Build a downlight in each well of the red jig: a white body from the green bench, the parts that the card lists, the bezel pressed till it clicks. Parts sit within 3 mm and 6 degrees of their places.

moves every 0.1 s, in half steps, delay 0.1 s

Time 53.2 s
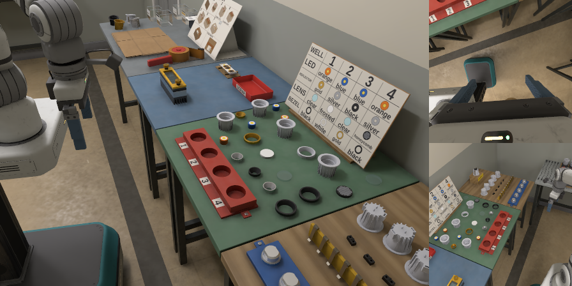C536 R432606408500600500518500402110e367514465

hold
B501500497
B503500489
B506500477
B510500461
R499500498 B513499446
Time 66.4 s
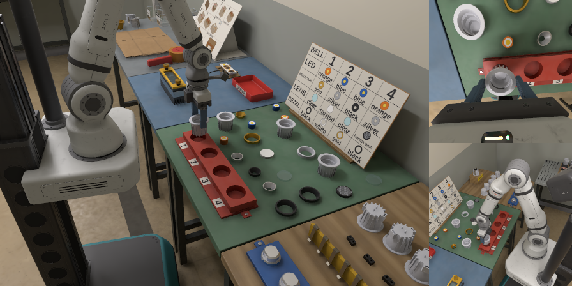C536 R488660505500600500539500408067e450519482

hold
R496512499
R493526498
R495540497
R497544499
R499536498
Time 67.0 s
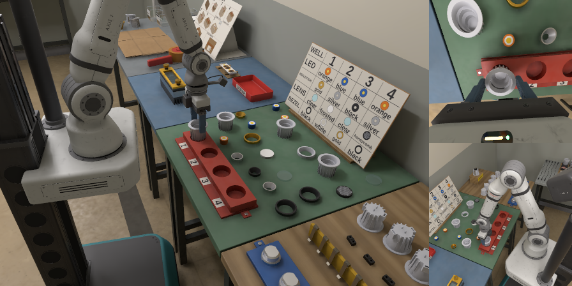C536 R487666505500600500539500408067e453521484

R500524500
R500510500
hold
R500500500
hold
R500500500500500500510
R500498500500500500507
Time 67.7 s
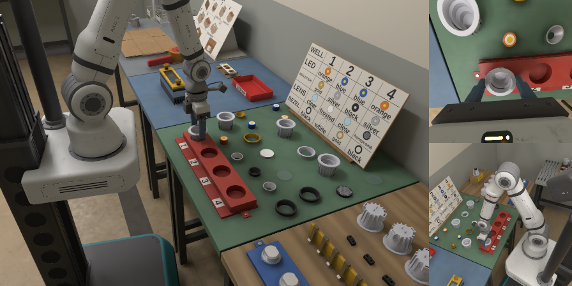C536 R487670505500600500539500408067e458524487

hold
hold
R500498500500500500504
R500486500
R503474503
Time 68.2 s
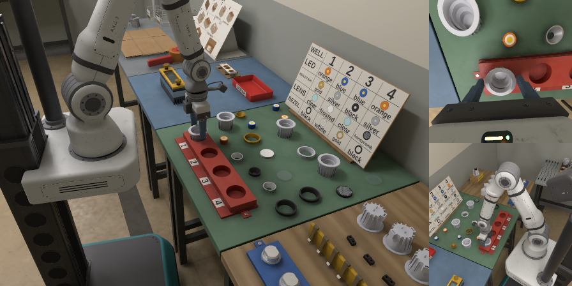C536 R487670505500600500539500408074e458524487

R514468516
R530468532
R549472551
R562480564
R567488574
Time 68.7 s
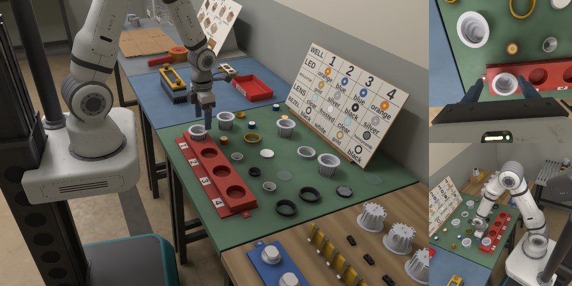C536 R493663510500600500539500408078e455522486

R570496576
R563504569
R555510557
R539516540
R523518524
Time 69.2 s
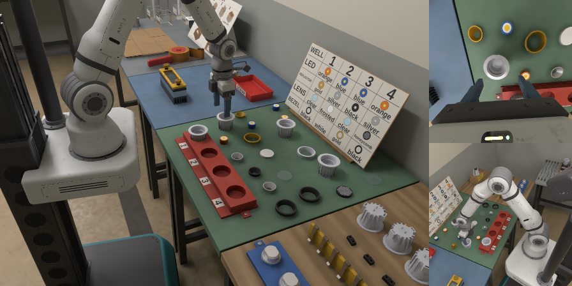C536 R509662528500600500539500408078e463529495

R508514510
hold
hold
hold
hold
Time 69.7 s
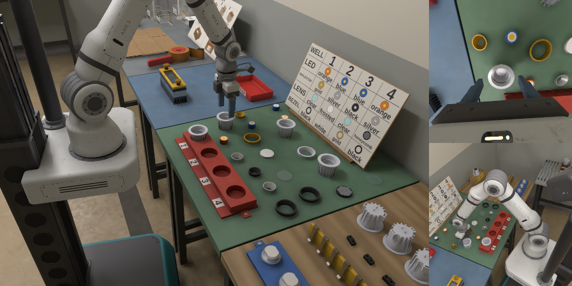C536 R512665531500600500539500408078e466532498

R499514498
R497528497
R497536497
R499530498500500500483
R499518498
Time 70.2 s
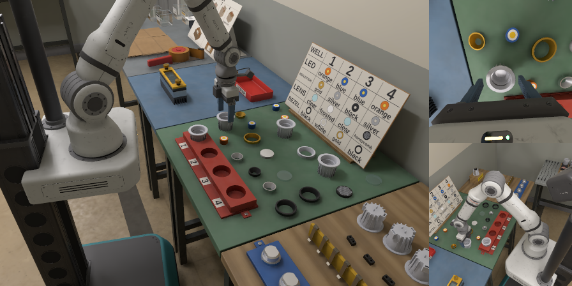C536 R512670531500600500539500408078e468534499

R500508500
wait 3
R500502500500500500495
hold
hold
R499484496
R496464489
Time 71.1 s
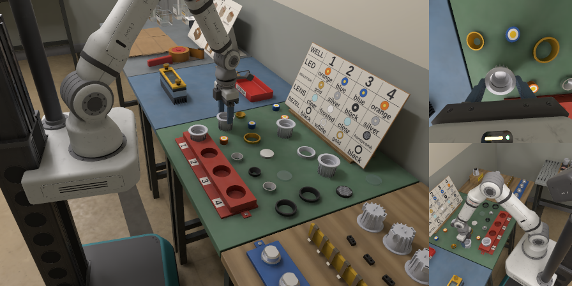C536 R512672531500600500539500408065e469536500

R490442470
R484432446
R478434423
R471446407
R468460399
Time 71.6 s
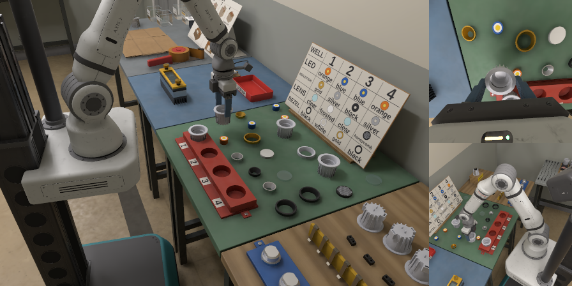C536 R508658518500600501539500408065e461526490

R469470394
R468484393
R468496393
R471514400
R475528413
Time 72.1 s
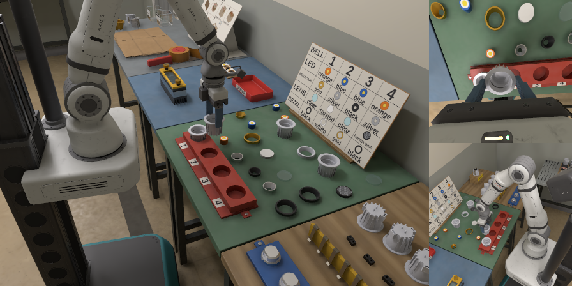C536 R500653492500600501539501408065e450518475

R485536442
R492534471
R497522491
hold
hold
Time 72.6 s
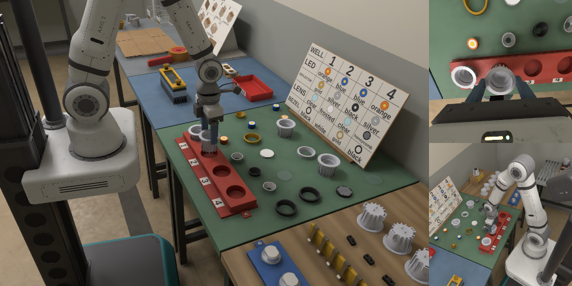C536 R497660482500600500539500408065e453519471

R500500500
hold
hold
hold
R500514500
R501528502
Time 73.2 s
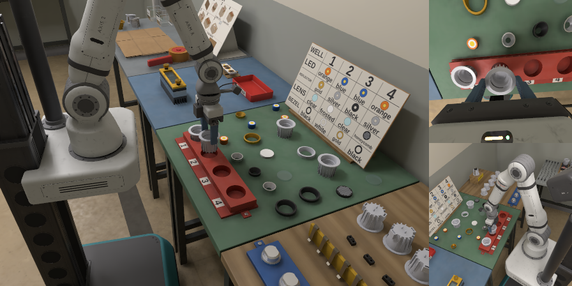C536 R497660481500600500539500408065e453519471

R501542502
R499544503
R498538501
R500524500
R500512500
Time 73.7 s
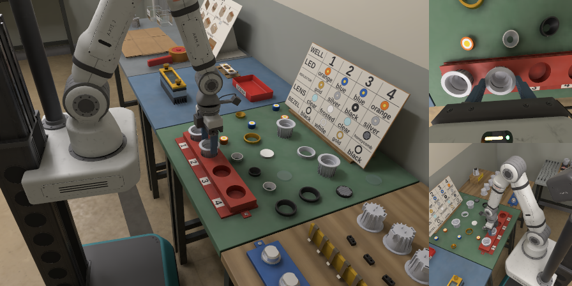C536 R497670482500600500539500408065e463524473

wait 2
R499502498500500500510
R499502498500500500509
hold
R500498500500500500513
R500486500
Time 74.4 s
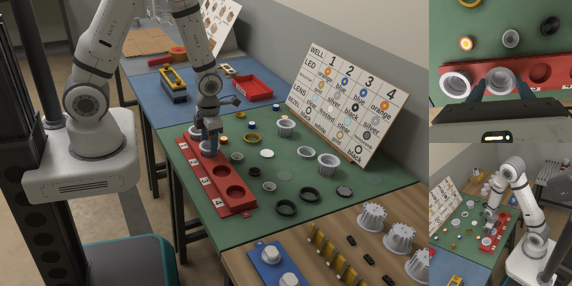C536 R497670482500600500539500408065e464524473

R506472504
R527460516
R552460529
R577466541
R593474549
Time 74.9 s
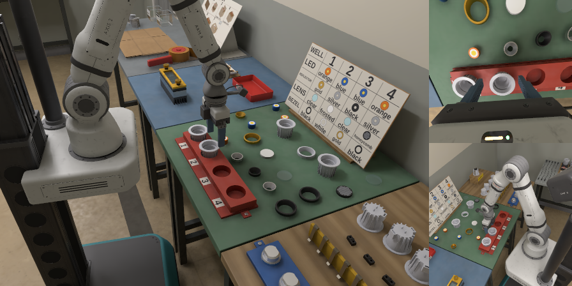C536 R504662486500600500539500408078e460522473

R601480555
R601486555
R601490555500500500500
R601494555
R601498555
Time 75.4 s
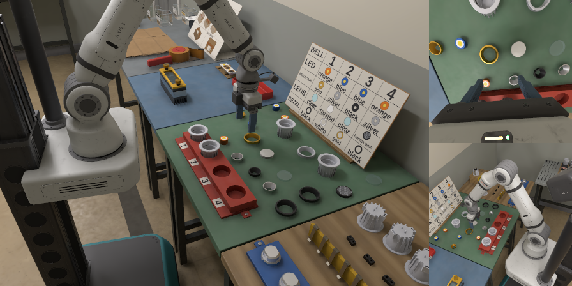C536 R529658499500600500539500408078e469529479

R601502555
R601506555
R599510555
R593518551
R582524544
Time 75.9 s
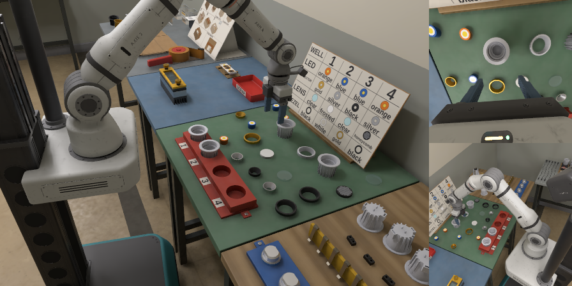C536 R555660514499600500539500408078e484542487

R557528531
R534526518
R513516506
hold
hold
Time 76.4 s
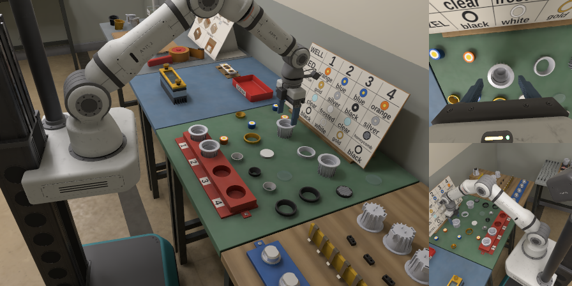C536 R566666519500600500539500408078e493555491

hold
hold
R500516500
R499530498
R499536498
R500528500500500500482
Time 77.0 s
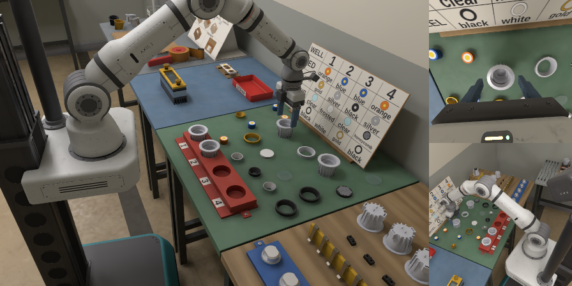C536 R565669519500600500539500408078e494556492

R500518500
R500508500
hold
hold
hold
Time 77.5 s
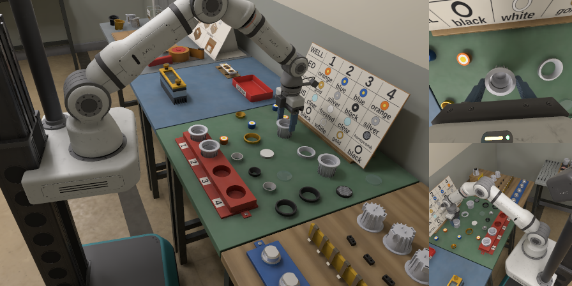C536 R566673519500600500539500408066e496558492

hold
R493484492
R481470481
R461458460
R442458441
R429460427
R423466421
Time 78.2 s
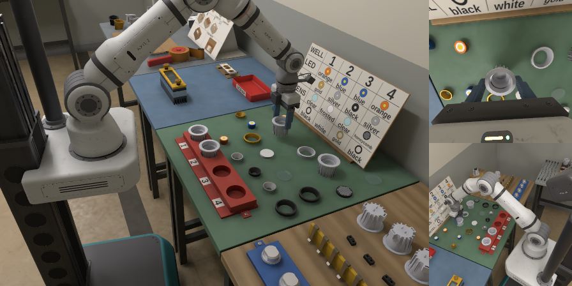C536 R559666512500600500539500408066e490548487

R419472417
R419476417
R417478418
R417480418
R419484417
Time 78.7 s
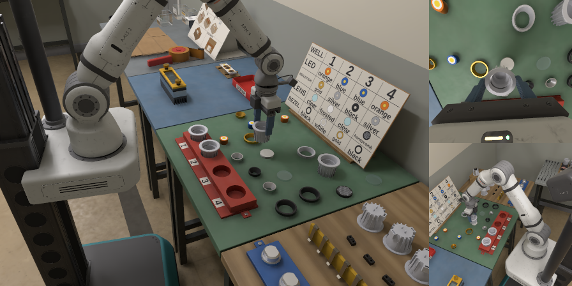C536 R539659491500600501539500408066e476532476

R419488417
R419492416
R417496416
R423504421
R430512429
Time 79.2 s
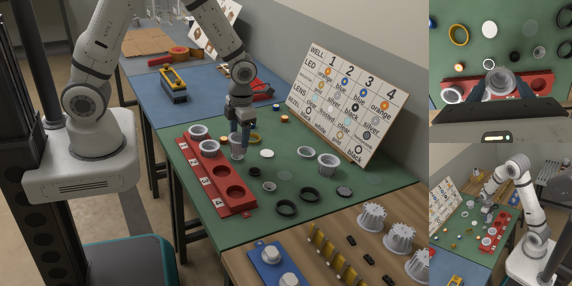C536 R518656470500600501539501408066e462522465

R451520449
R471522470
R490516489
R497506497
hold
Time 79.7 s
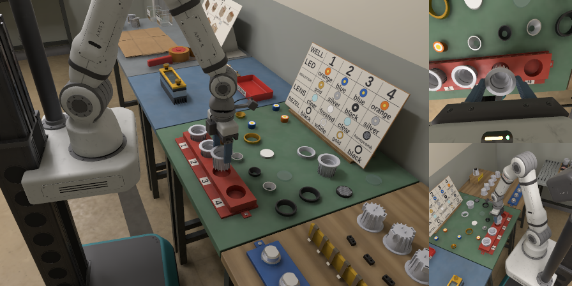C536 R507660459500600500539500408066e459521460

hold
hold
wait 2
R500514500
R500528500
R501542502
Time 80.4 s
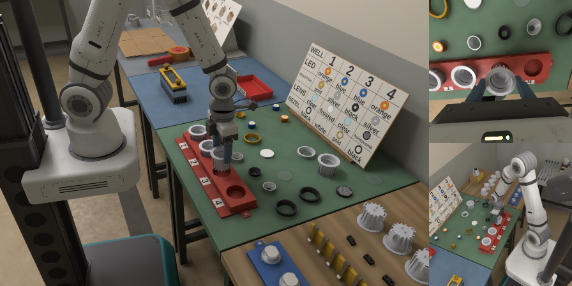C536 R507661459500600500539500408066e460521460

R501544502
R498536501
R498524501
hold
R500504500
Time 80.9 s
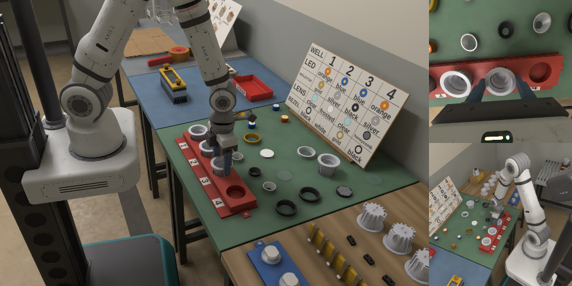C536 R507670459500600500539500408066e468526460

hold
hold
R500500500500500500510
R500498500500500500508
hold
R500496500500500500504
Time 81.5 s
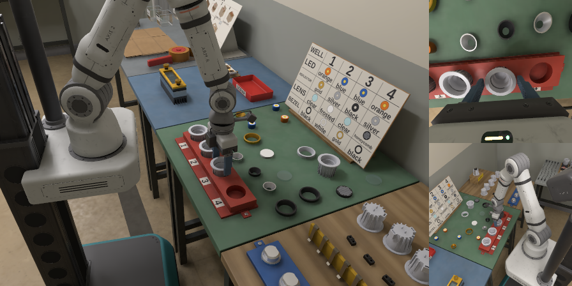C536 R507670459500600500539500408074e468526460

R502486499
R506472500
R526462502
R550462504
R578468505
